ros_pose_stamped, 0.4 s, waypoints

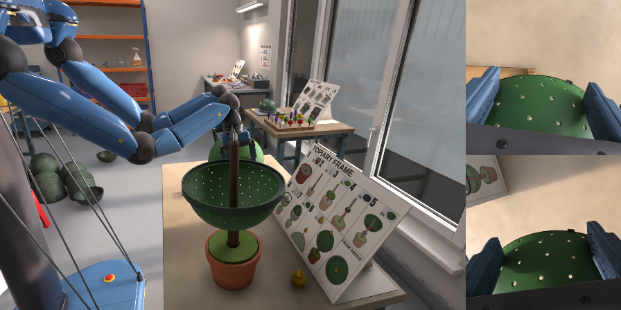R 659 -37 185, 19 -8 -98, -98 4 -19, 94. L 666 183 185, 19 6 -98, 98 -5 19, 94. Base. Camera 426 -894 595, 21 90 -39, 97 -23 1
right_pose: {position: {x: 0.6587, y: -0.0368, z: 0.1849}, orientation: {x: -0.685, y: 0.722, z: -0.094, w: 0.040}}
right_gripper: {position: 0.0940}
left_pose: {position: {x: 0.6661, y: 0.1834, z: 0.1850}, orientation: {x: 0.718, y: 0.689, z: 0.090, w: 0.043}}
left_gripper: {position: 0.0940}
base: {forward: 0.0000, left: 0.0000, turn_left: 0.000}

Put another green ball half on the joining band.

right_pose: {position: {x: 0.6575, y: -0.0268, z: 0.2134}, orientation: {x: -0.685, y: 0.723, z: -0.080, w: 0.052}}
left_pose: {position: {x: 0.6666, y: 0.1735, z: 0.2129}, orientation: {x: 0.717, y: 0.690, z: 0.080, w: 0.057}}
